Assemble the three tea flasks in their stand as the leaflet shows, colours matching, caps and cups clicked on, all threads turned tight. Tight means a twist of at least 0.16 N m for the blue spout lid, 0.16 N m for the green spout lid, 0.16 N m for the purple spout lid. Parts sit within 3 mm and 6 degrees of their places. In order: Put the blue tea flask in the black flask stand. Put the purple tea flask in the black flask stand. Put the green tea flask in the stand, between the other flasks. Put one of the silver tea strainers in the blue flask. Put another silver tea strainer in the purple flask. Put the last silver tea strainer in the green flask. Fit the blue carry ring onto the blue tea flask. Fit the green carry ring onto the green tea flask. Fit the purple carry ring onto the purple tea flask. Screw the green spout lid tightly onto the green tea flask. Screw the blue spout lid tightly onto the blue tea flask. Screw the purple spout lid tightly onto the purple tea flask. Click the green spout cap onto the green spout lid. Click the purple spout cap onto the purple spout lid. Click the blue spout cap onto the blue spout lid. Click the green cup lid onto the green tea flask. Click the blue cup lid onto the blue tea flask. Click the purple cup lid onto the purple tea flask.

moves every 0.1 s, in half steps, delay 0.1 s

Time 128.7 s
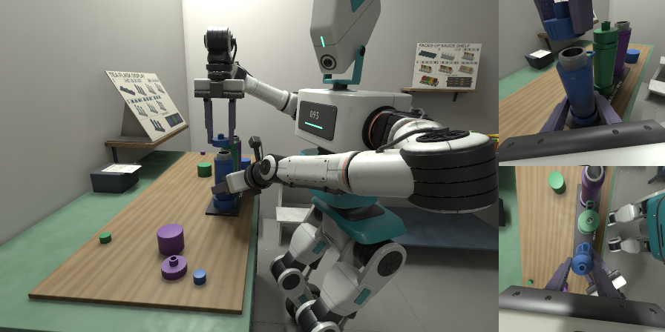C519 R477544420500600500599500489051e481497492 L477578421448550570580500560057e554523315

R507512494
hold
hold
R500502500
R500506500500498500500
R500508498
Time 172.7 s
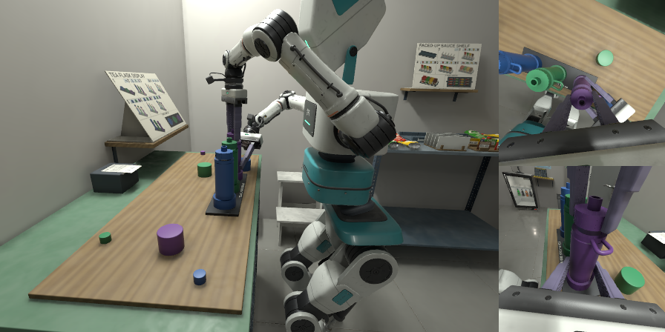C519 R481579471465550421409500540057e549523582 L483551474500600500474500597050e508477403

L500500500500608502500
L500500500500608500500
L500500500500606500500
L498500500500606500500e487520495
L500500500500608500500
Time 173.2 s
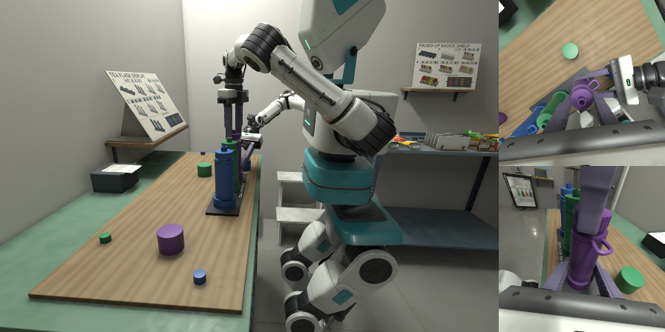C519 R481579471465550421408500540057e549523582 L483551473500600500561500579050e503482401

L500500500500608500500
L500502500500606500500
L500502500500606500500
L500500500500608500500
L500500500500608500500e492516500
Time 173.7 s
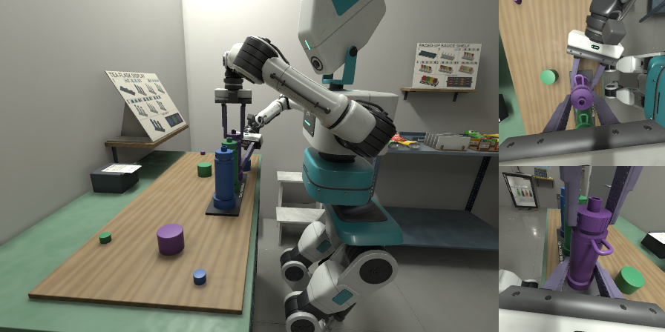C519 R481579471465550421408500540057e549523582 L483551473500600500599500489050e499489400

L500500500500606500500
L500500502500606500500
L500500500500608500500
L500502500500608500500
L500500500500606502500
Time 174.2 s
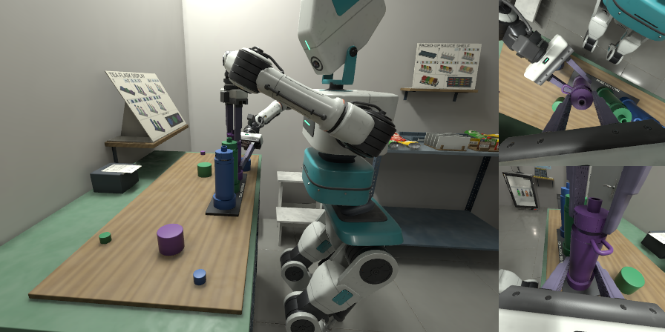C519 R481579471465550421408500540057e550523582 L482551473500600500542500409050e496495400

L500500500500606500500
L500500500500608500500e495512503
L500502500500608500500
L500500500500608500500
L500500500500600500500
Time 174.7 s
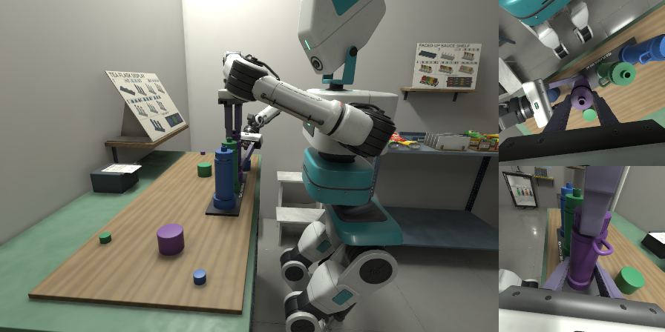C519 R481579471465550421408500540057e549523582 L482551474500600500436500423050e494500401

L500500500500590500500
L500500500500566500500
L500500500500530500500
hold
hold
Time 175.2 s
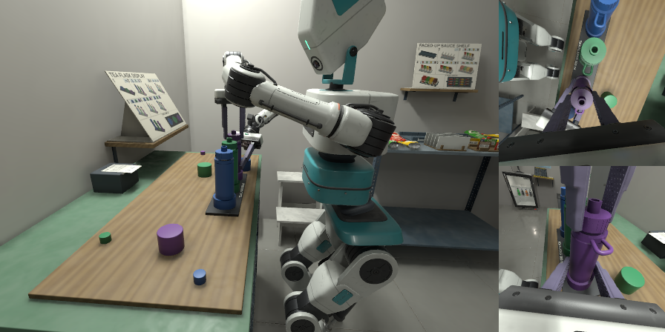C519 R481579471465550421408500540057e549523582 L482551474500600500404500472050e493502401

L500500500500500500510
L500500500500500500508
hold
hold
L500500500500494500500
L500500500500466500500
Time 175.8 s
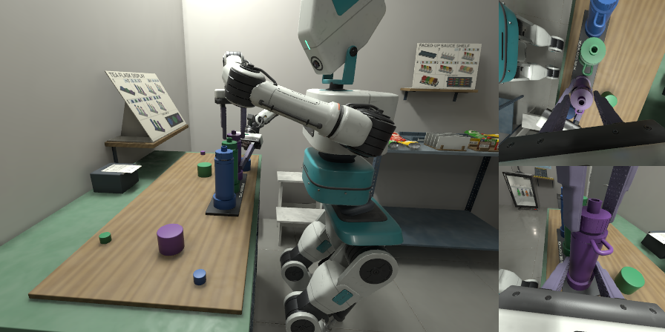C519 R481579471465550421408500540057e549523582 L482551474500600500405500470058e493502401

L500500500500434500500
L500500500500410500500e505482497
L500500500500398500500
L500500500500394500500
L500500500500394500500
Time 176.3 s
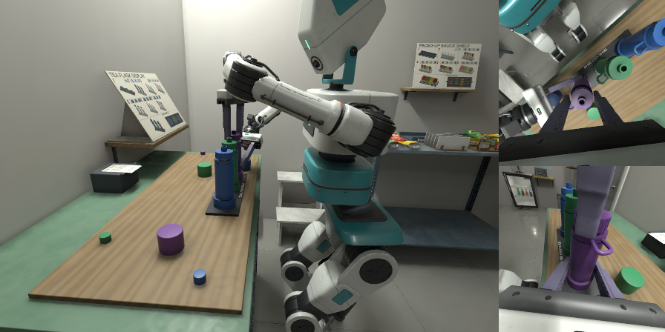C519 R481579471465550421408500540057e549523582 L482551474500600500449500414058e494499401

L500500500500392500500
L500500500500392500500
L500500500500394500500e509478496
L500500500502394500500
L500500498502392500500
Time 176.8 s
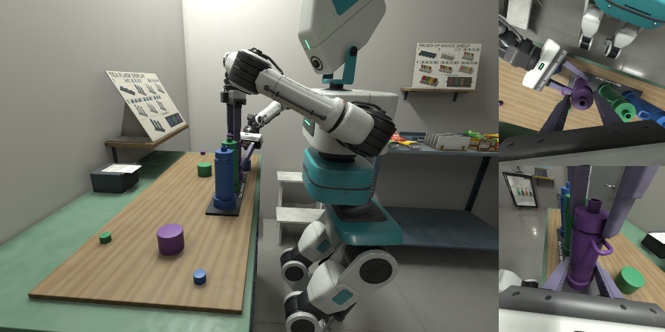C519 R481579471465550421408500540057e549523582 L482552474500600500547500412058e496495401

L500498500500392500500
L500500500500394500500
L500500502500394500500
L500500500500394500500e516474500
L500500500500394500500
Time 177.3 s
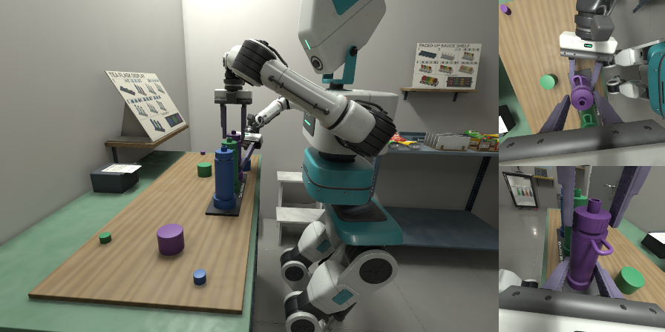C519 R481579471465550421408500540057e549523582 L482552474500600500600500505058e499488401

L500500500500392500500
L500500500500392502500
L502500500500394502500
L502498500500394500500
L500498500502394500500e522472505
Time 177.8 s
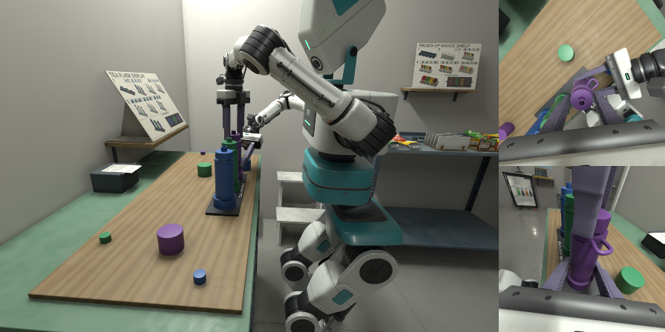C519 R481579471465550421408500540057e549523582 L483551474500600500548500588058e504482402

L498500500500392500500
L500500500500392500500
L500500500500394500500
L500500500500394500500
L500500500500394500500
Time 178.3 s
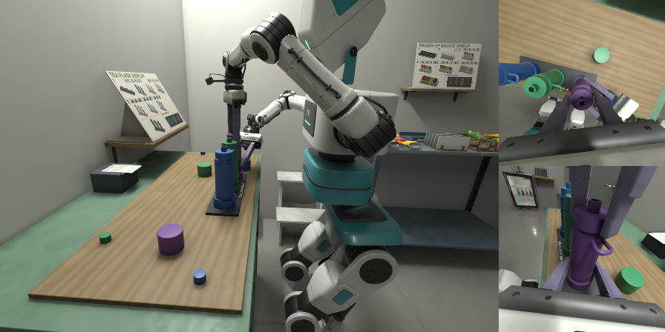C519 R481579471465550421408500540057e549523582 L482552474500600500450500586058e510475404

L500500500500394500500e532474515
L500500500500394500500
L500498500500392500500
L500500500500394500500
L500500500500406500500
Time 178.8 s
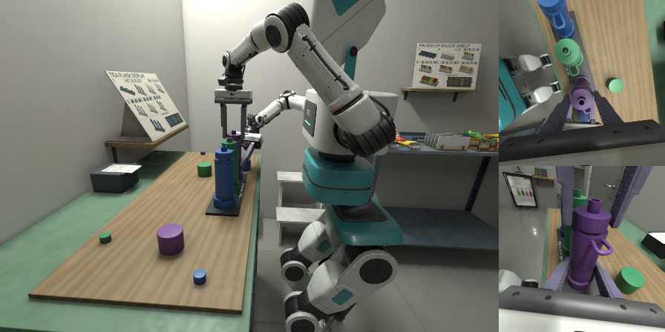C519 R481579471465550421408500540057e549523582 L482551474500600500401500512058e517470408

L500500500500422500500
L500500500500454500500
L500500500500484500500
hold
L500500500500502500487
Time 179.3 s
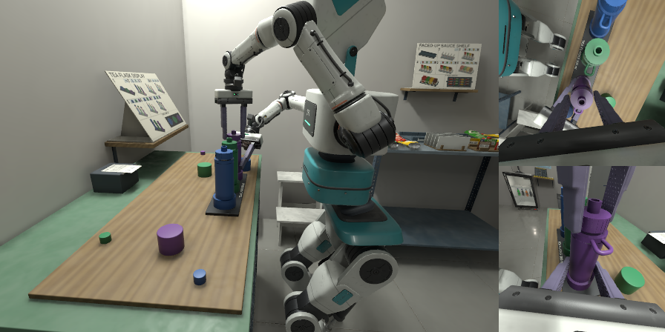C519 R481579471465550421408500540057e549523582 L482552474500600500407500464058e521467411

hold
hold
hold
hold
hold
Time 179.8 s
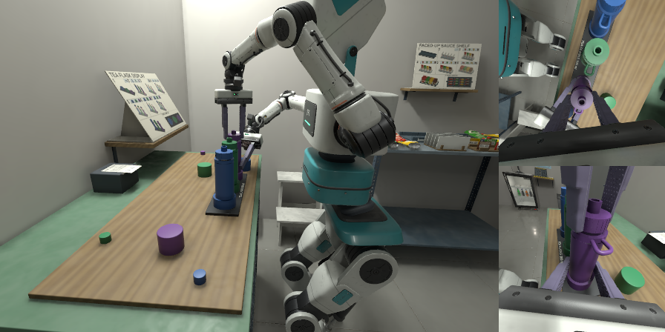C519 R482579471465550421408500540057e549523582 L482552474500600500406500465050e521467411

L500500500500504500500
L500500500500534500494
L500500500500568500500
L500500498500590500500
L500500498500600500500
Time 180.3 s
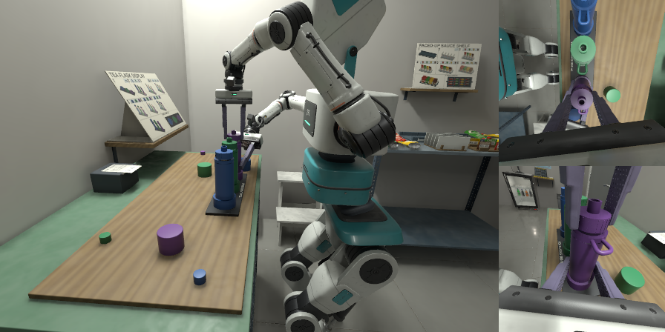C519 R481579471465550421408500540057e549523582 L483552474500600500400500509050e517470408

L500500498500606500500
L500500500500608500500
L500500500500608500500e477520489
L500500500500608500500
L500500500500606500500
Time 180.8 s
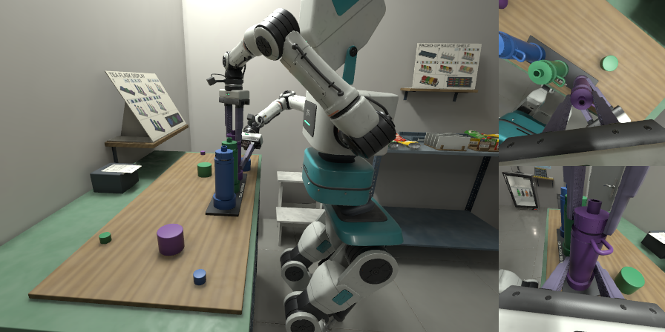C519 R481579471465550421408500540057e549523582 L483552474500600500447500585050e511474405

L498500500500606500500
L498500500500608500500
L500500500500608500500
L500500500500608500500
L500500500500608500500e485518495
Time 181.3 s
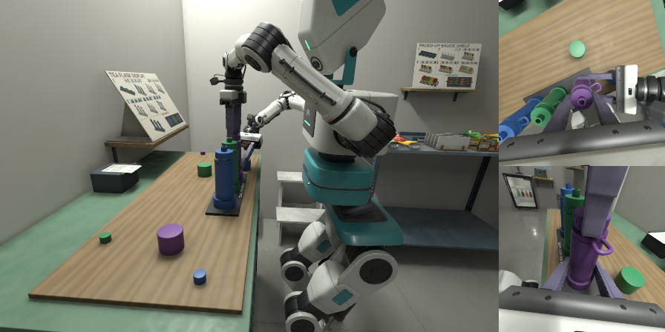C519 R481579471465550421409500540057e550524582 L483552473500600500555500584050e503483401

L500500500500608500500
L500500500500608502500
L498502500500608502500
L498500502500608500500
L498500502500606500500
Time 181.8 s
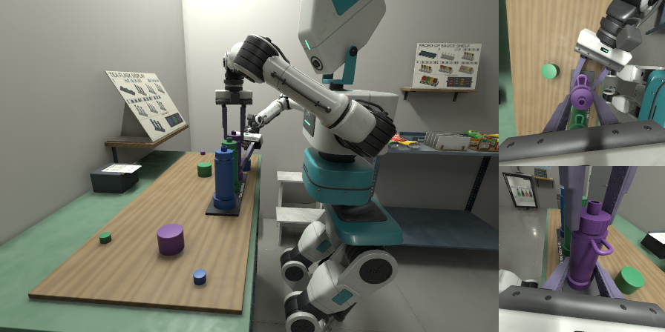C519 R481579471465550421409500540057e550523582 L483552473500600500600500506050e499488400

L500500502500606500500
L500500500500608502500e492516500
L500500500500608502500
L500500500500608500500
L500500502500608500500
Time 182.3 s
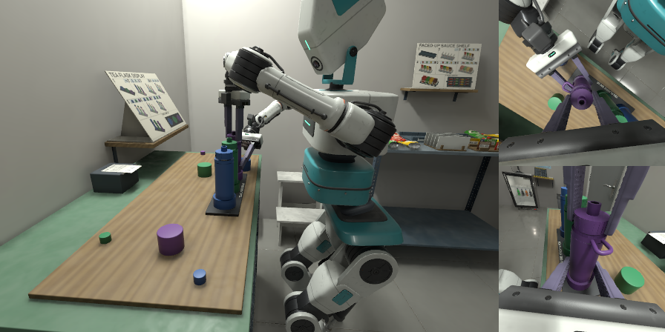C519 R482579472465550421408500540057e550523582 L482552473500600500557500418050e496494400

L500500502500608500500
L500500500500608500500
L500500500500608500500e494514501
L500500500500608500500
L500500500500608500500
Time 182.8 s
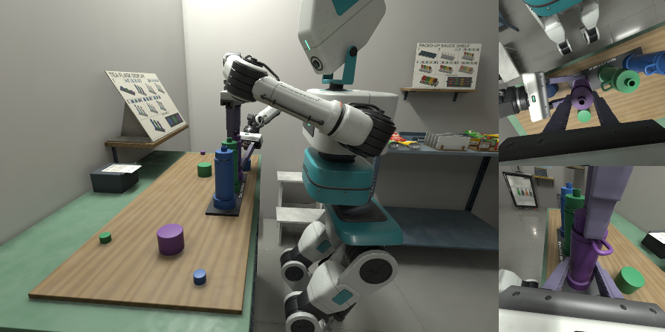C519 R481579471465550421408500540057e549523582 L482552474500600500450500414050e494500401

L502500500500604500500
L502500500500580500500
L502500500498554500500
L500500500498530500500
hold
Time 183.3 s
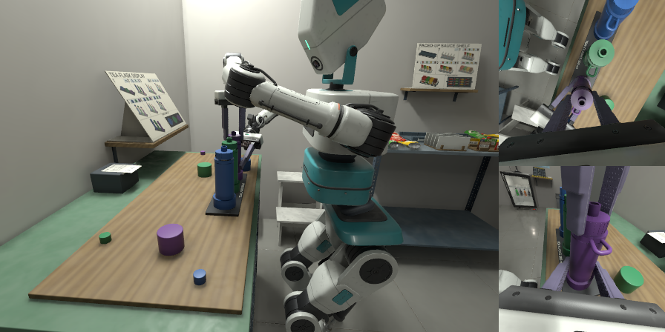C519 R481579472464550421409500541057e550523582 L482552474500600500409500459051e493503401

hold
hold
R502500498500498500515 L500500500500502500516
hold
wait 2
R502500498
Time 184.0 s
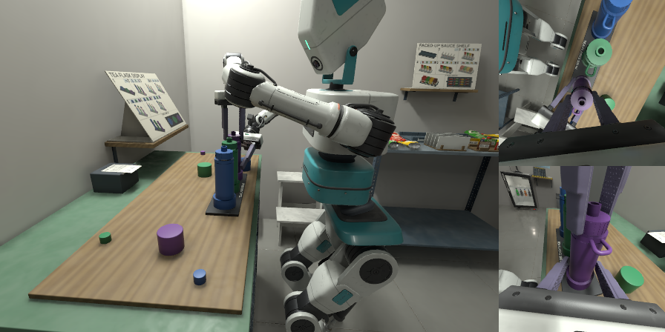C519 R481579472465550421409500541072e549523582 L482552474500600500408500461053e493503401

hold
hold
hold
R507494515 L500472498
R515488531502500500500 L497442495500496500478
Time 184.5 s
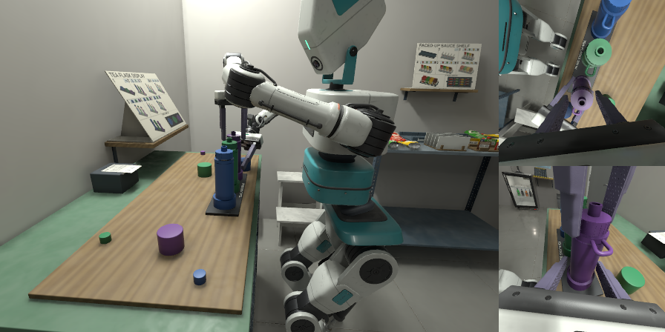C519 R482578473465550421409500540072e551523582 L482550473500600500408500461066e493502402

R519484541503500497500 L488424482498480500500e520450498
R519482541505500497500 L476422464498462498500e526438486
R519476541507500496500 L456442438495438495500e520450469
R519468541509498496500 L441470417494418493500e512464454
R514454538513498495500 L434498406494408493500e504480444
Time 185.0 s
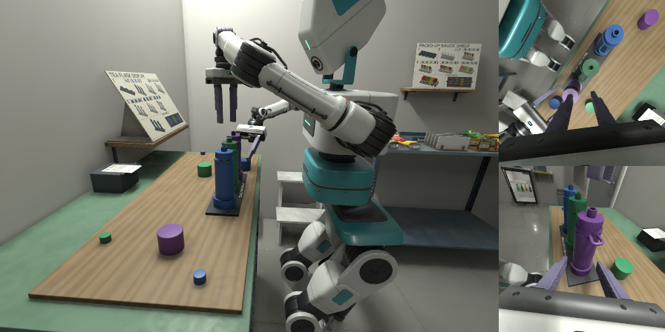C519 R487572484466556424409500540072e566525585 L473534460504600497435501424044e498489396

R511444532517500492500 L432516404494404493500e502490442
R499460531517506492500 L432530404496402491500e495502442
R483484536515512493500 L432538406498402490500e491518439
R462506551514522491500 L430548407500402490500e490528437
R442522572516534488473 L428552407502402491500
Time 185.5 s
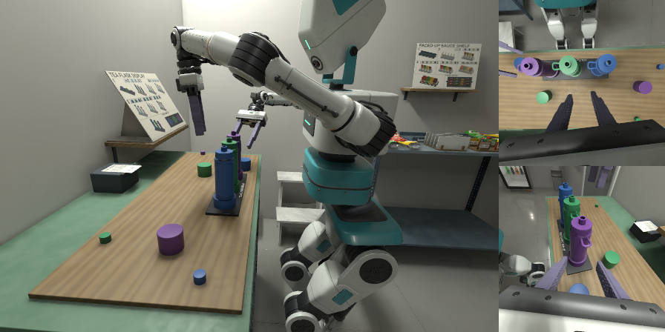C519 R486564493466567434411500546072e568523585 L457541436513599502513500401044e497490382

R428530590519542486500 L429556409505402493500
R422534601523548483500 L429560409505402493500
R419536608522550479500 L427562410507404492500
R420536610520552477500 L425564410507404496500
R422534609519552475500e432464480 L423568410508404498500e509532447
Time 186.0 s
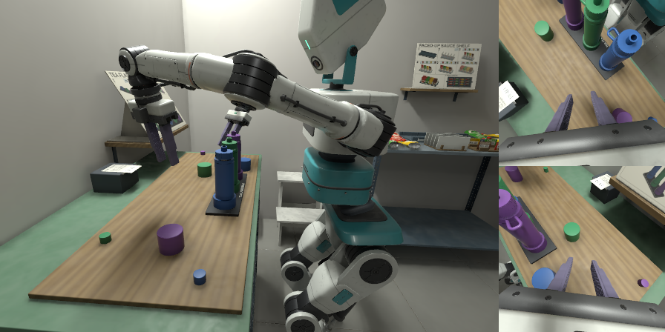C519 R465572520457583465439501579045e559520584 L437557411511597520588500452044e496500365

R423534607517552474500e422462472 L423568410508404498500
R423532607512552473500e417468465 L423568410508406500500
R427534604510550471500 L425570412509408504500
R433530595509546474500 L431564419507416505500
R442526582505540478500 L441556429507428505500
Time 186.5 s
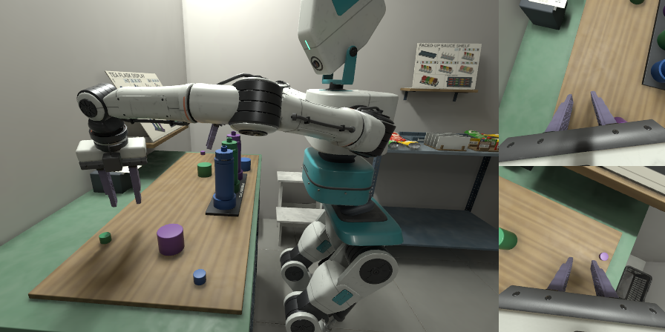C519 R444581548472596494482501598045e538512575 L417576386488595528592500540044e498510353

R456520561502530483500 L456540448503448505500
R472514539502520489500 L472526465501466504500
R486506519503510495500 L484512485500482502500
L495504495
R498500500
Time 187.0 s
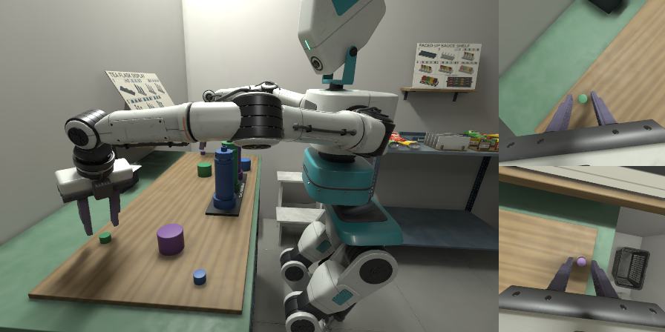C519 R436585560483599500503500600045e522513565 L408585375476594525571500570044e498515350

R498500500500500502500
hold
hold
L500520502
L500540502
L500540502
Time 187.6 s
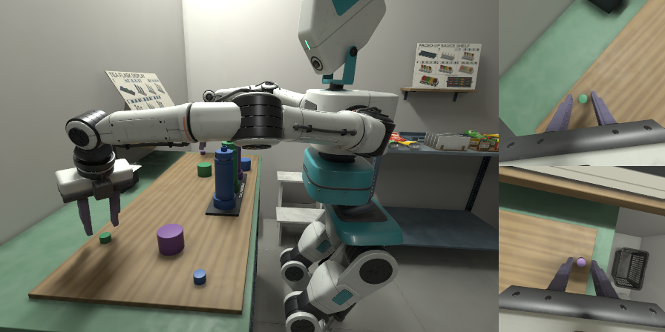C519 R436585560482598500503500600045e522513565 L408586375476594524571500570044e498516350

L500524500
L500510500
hold
hold
L500500500500500500470
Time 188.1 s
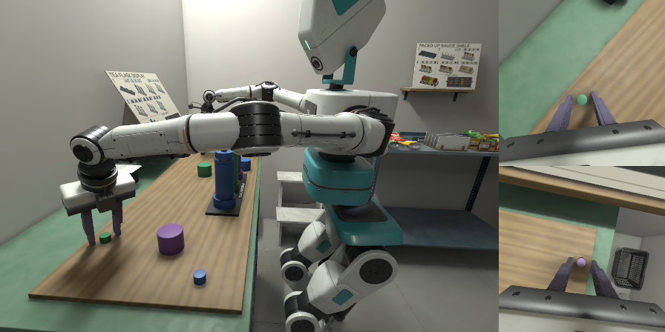C519 R436585560482598500503500600045e522513565 L408592376476594524572500570044e498518350

hold
hold
hold
hold
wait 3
L516484517500496500500
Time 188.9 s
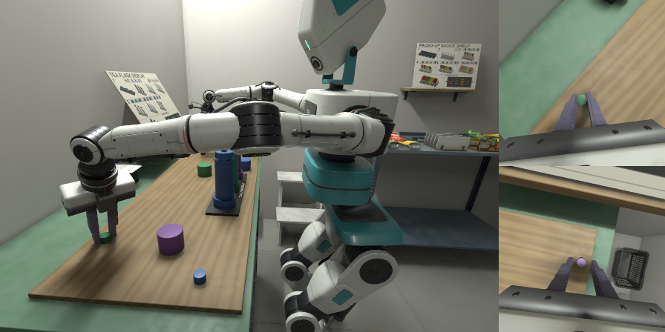C519 R436585560482598500503500600045e522513565 L408592376476594524572500570024e498518350

L534466535500490500500
L548446559500484500500
L556434580500478500500e528430486
L557430592500476498500e522426505
L556430598502478498500e513432522
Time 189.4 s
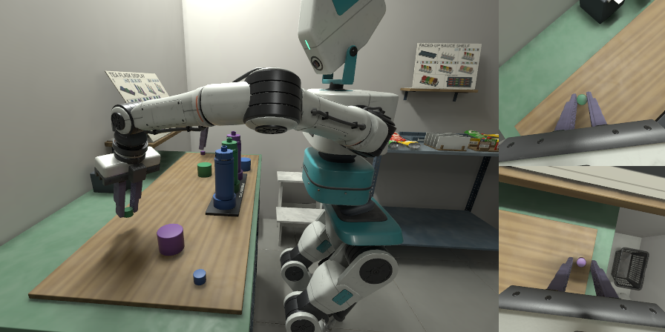C519 R436585560482598500503500600045e522513565 L420577393471594520559501581024e505502345

L558430598502478498500
L563430593502476498500
L574430586502474498500
L584430576500474500500
L595430561500476500500
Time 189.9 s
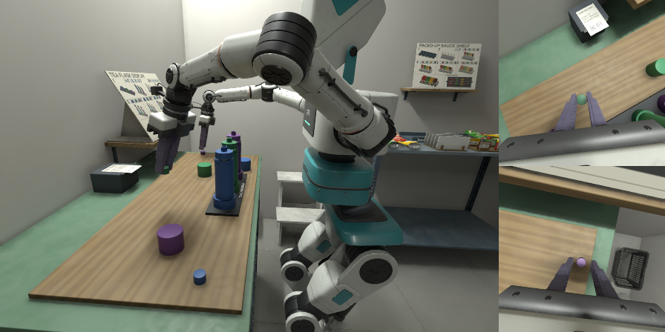C519 R436585560483598500503500600045e522513565 L437560416468594514541500591024e509488352

L605434549502476498500e546434521
L611438541502474498500
L613442541500474498500
L607450542500476498500
L597462542501478496500
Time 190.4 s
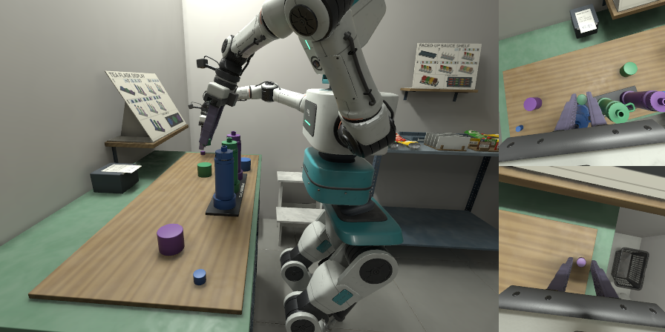C519 R436585560483598500503500600045e522513565 L466543429465593506518501598024e522470358

L572484537501484496500
L545506529502488498500
L520510516
L505504505
hold
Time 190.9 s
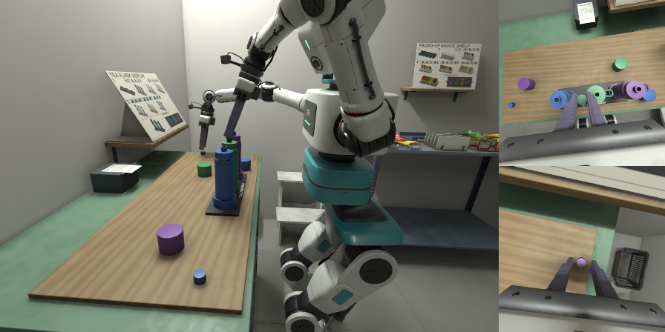C519 R436585560483598500503500600045e522513565 L480541436466594502506500600024e527463365

hold
L498500521
L496502540
L497504544
L498504535
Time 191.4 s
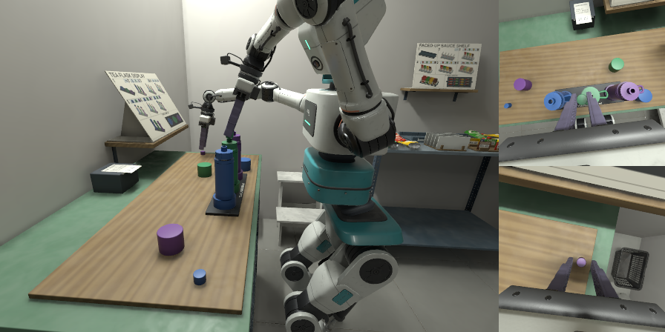C519 R436585560482598500503500600045e522512565 L479541442466594502506500600024e526462369

L497504523
L499504513
L499502506
L500504502
L500508500
